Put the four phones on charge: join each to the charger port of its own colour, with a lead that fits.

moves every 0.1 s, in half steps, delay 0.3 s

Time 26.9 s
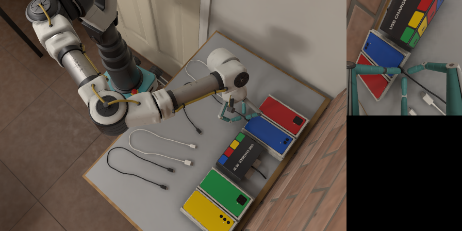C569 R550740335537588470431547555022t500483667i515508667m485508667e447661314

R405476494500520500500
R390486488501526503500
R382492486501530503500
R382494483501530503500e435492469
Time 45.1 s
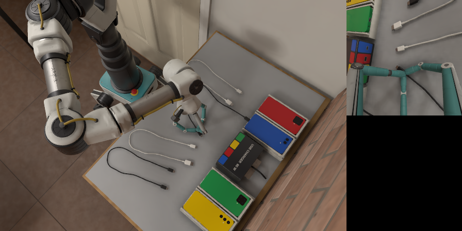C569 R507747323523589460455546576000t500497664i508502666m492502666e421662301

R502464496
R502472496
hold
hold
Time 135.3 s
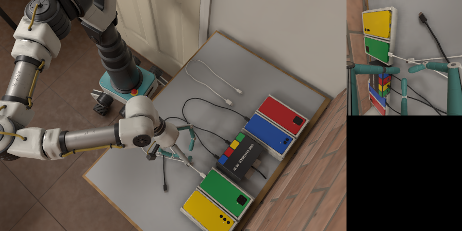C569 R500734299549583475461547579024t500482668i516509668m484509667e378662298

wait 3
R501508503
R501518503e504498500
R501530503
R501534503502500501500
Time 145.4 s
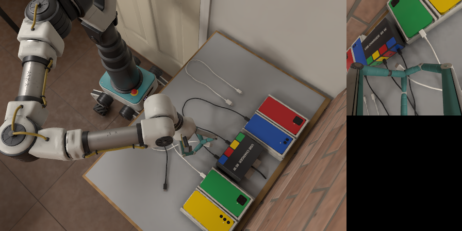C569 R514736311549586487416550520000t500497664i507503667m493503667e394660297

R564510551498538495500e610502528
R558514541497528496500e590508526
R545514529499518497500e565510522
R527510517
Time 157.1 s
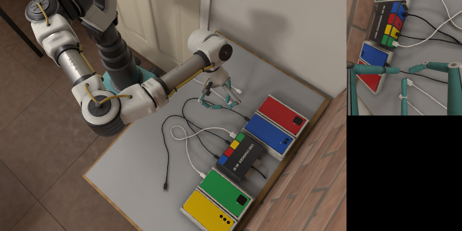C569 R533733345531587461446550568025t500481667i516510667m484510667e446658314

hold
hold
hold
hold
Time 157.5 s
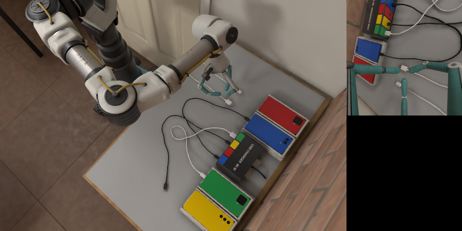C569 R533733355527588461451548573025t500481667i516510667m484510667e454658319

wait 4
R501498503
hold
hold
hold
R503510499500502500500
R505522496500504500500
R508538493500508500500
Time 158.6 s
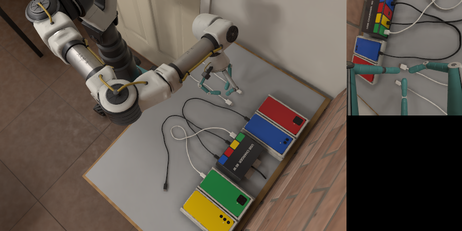C569 R533734356527588461451547573025t500481667i516510667m484510667e454658320

R509544491500510500500
R509546491500510500500
R508540493
R505534496
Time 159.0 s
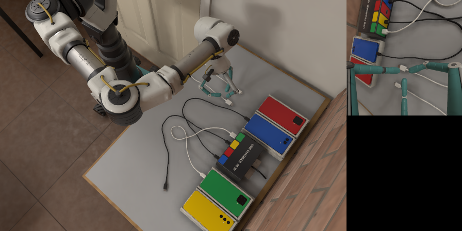C569 R534737355526588461452547574025t500481667i516510667m484510667e455660320

R504526497
R503514499500492500500
R502506501500484500500
R501500503500474500500
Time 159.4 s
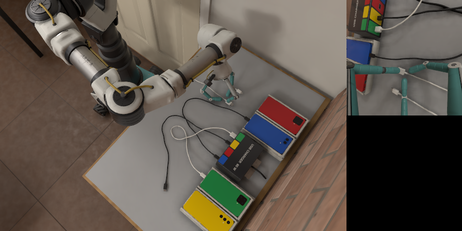C569 R535745354524588460456547576025t500481667i516510667m484510667e456664321

R501500503500468500500m500500501
R501500503500464500500i500500501
R501500503498466499500
R499500502498474499500m500501501
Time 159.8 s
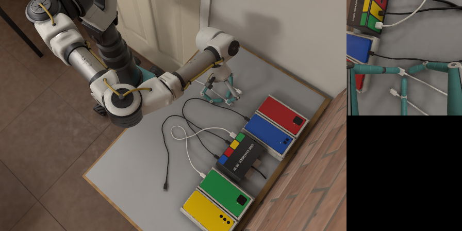C569 R536746354527588462449547572024t500481667i516509667m484509667e454665320

Ri500500502
Rm500502501
Ri501501502
hold
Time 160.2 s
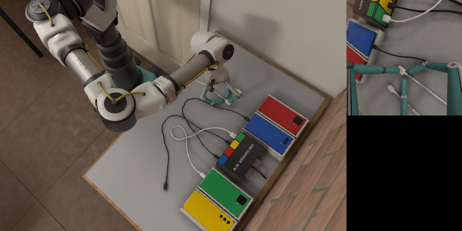C569 R536746354534588467437547562023t500481667i515509667m484508667e450664317

Rm500502501
Rt500505500i496498500m505499500
R499502502m505498500
R499504502t500505500i496498500
Rt500505500i496498500m504498500
Ri496498501m504498501
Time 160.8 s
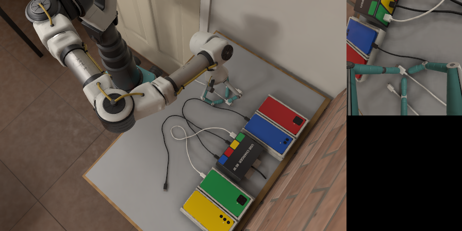C569 R536746354534588468436547561021t500483667i514508667m485508667e450664316

Rt500505501i496498501m504498501
R502502501t500505501i496498501m504498501
R502506501t500505500i500501500m500501500
R499510502t500506499
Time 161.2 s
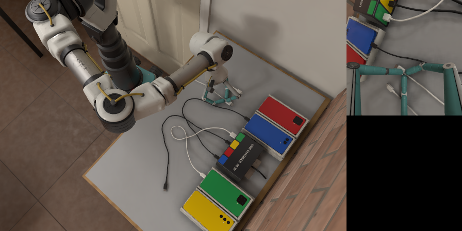C569 R536746354534588468436547561007t500490667i509504667m491505667e450664316

R499514502t500506499m500500499
R498516504
hold
hold
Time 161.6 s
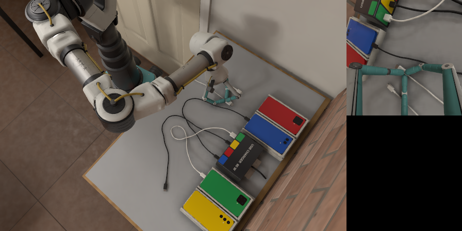C569 R536746354535588467436548561005t500493668i508505668m492505668e450664316

hold
hold
Rt500502499i498498499m502498499
Rt500506496i492495495m507495495
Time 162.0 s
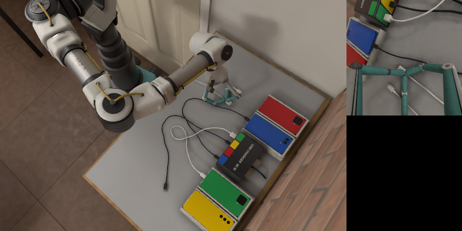C569 R537746354535588467437548561005t500493667i508505668m492506668e450664316

Rt500511493i488492492m512492492
Rt500513493i486492491m514492491
Rt500510496
Ri486495492
hold
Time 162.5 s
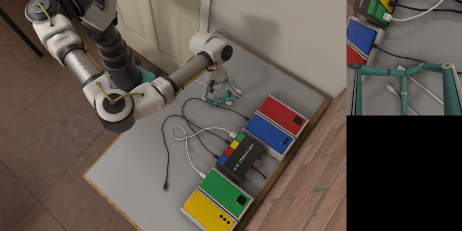C569 R536746354535588468436547561002t500495664i508503667m493503666e450665316

hold
R500506500
R500500500
R500494500
R500488500
R500478500
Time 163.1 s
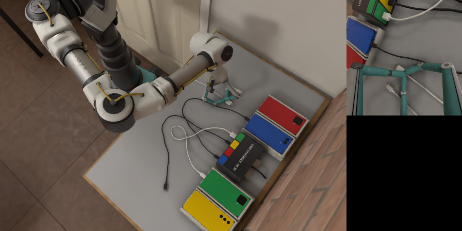C569 R536747355534588468436547561000t500498663i508502666m493502666e450665316

R498466499
R496462498i485494492e492476493
R496464495
R496474498
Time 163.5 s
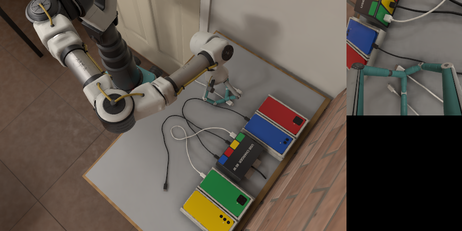C569 R536746354534588468436547561000t500499664i508503667m493503666e450664316

R498484499
hold
hold
hold
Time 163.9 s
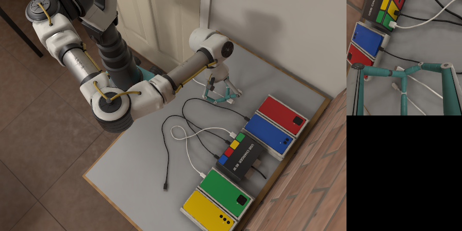C569 R536740353534588467436547561000t500498664i508502667m493503666e449660315

hold
Ri485494491
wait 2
R494494490
R488490475500502500500
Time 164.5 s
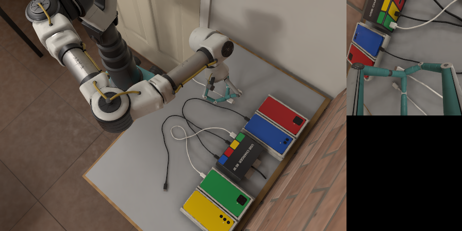C569 R536739353534588467436547561000t500498664i508502667m493503666e449660315

R483486456498504499500
R477482442498506499500
R470482426497508496500i485495491
R462482415496510495500
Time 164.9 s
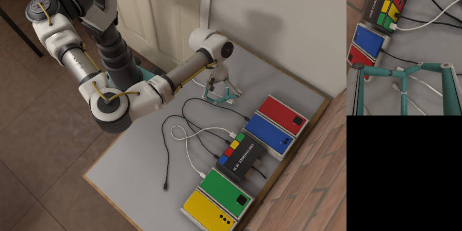C569 R535739352534588467436547561000t500498664i508502667m493504666e447660314

R454488404495512493500
R450492400494512494500e416494459
R453498399494512494500e417496464
R457504404496510495500e423500470
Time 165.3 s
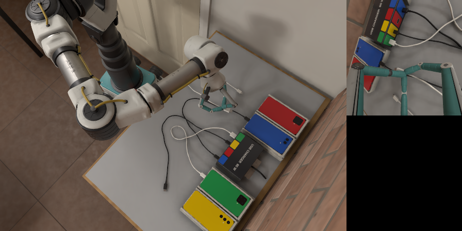C569 R531736340534587465440549563000t500498664i508502667m493504666e439659309

R469510415496508495500e436506476
R478518427497506496500
R489518441m513492492
R493516458498504499500
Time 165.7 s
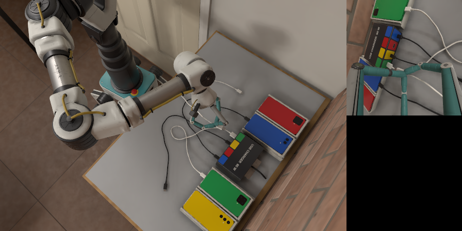C569 R524736325535585461445552565000t500498664i508502667m493504666e426658303

R497508476
R500504488
hold
hold
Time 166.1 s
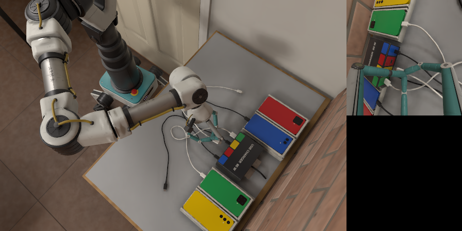C569 R521739312535584459448554566000t500498664i508501667m493504666e419660301

hold
hold
hold
Ri485496491
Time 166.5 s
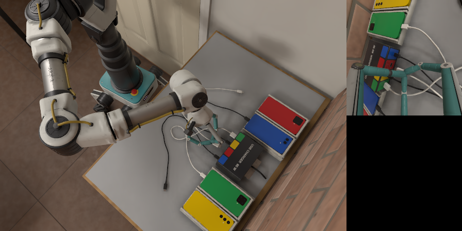C569 R521740310535584458449554566000t500498664i508501667m493504666e418660300

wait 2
R505500498502506501500
R513502493504512502500
R518504487504516502500
R521504486504516502500
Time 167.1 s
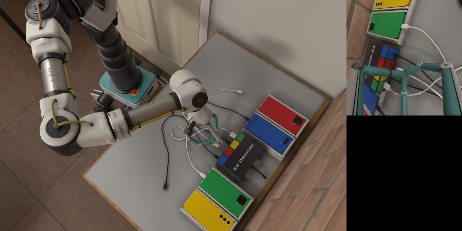C569 R521740310535584458449554566000t500498664i508501667m493504666e418660300

R517502489502512501500
R511498492
R506498497t500507496i485495491m514492492
hold
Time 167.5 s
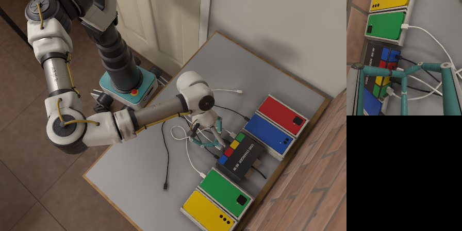C569 R523741308530585457454552572000t500498664i508501667m493504666e422661302

hold
hold
Rt500507496
Ri485494491
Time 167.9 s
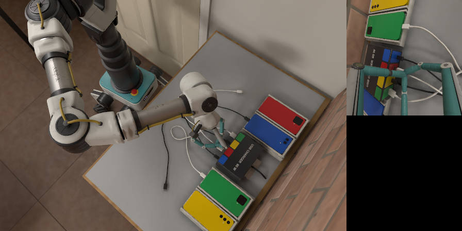C569 R524741307529585457455552573000t500499664i508502667m493504666e424661302

hold
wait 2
R498498504
R495496504502502496500
R494496506508506486500
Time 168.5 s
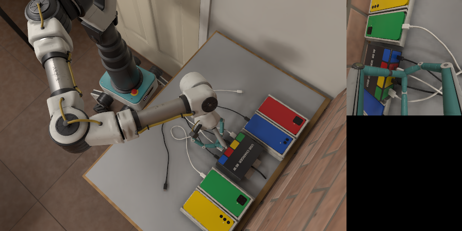C569 R524741307529585457455552573000t500499664i508502667m493504666e424661302

R494496506512510477500
R498496504510510478500
R500496500506506485500
R504498500
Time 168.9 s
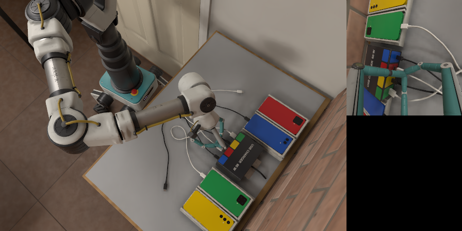C569 R524741307532585458459552574000t500499664i508501667m493504667e422661302

R505498498
hold
hold
hold
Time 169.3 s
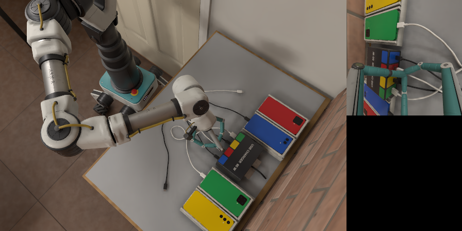C569 R524741307537584460466553578000t500499664i508501667m493504667e418663300

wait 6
R500498500
hold
R501498498
R502496496
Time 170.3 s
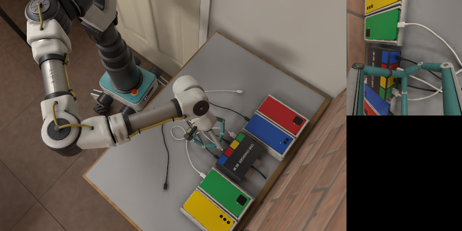C569 R525741307538584460466553578000t500499664i508501667m493504667e418663300

R504496497
R505496496
Rt500507496
hold
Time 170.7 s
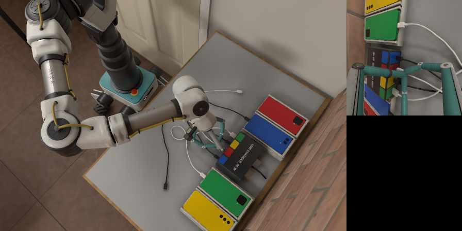C569 R525741307538584460466553578000t500499664i508501667m493504667e418663300

R502498501
Rt500505498i488497495m508492495
Rt500502500i492499497m504494497
Rt500500501i494500499m501495499
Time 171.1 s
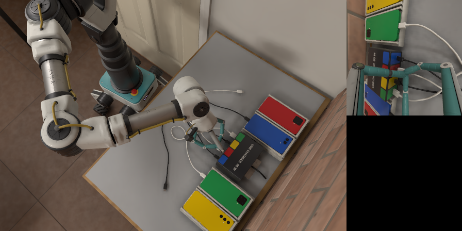C569 R525741306538584460466553578000t500499664i507501666m497506666e418663300

Rm502495498
Rt500501500
hold
hold
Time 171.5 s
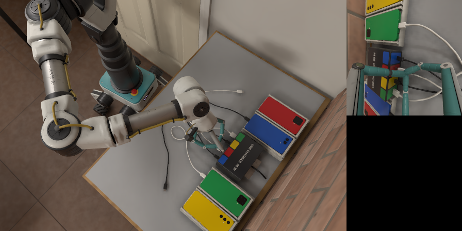C569 R525741307538584460466553578000t500498665i507502667m497506667e418663300

Rt500501500i495499498m501495498
R499498502t500495501i499502499m497498499
Rt500489502i504504500m493500500
Rt500488502i505505500m492501501
hold
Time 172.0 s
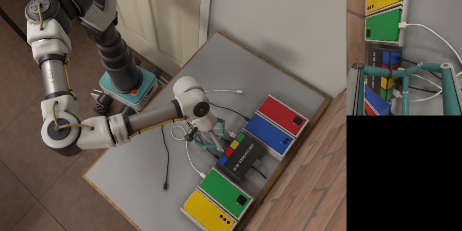C569 R525741307538584460466553578000t500498665i507502667m496506667e418663300

Ri503502500
hold
hold
hold
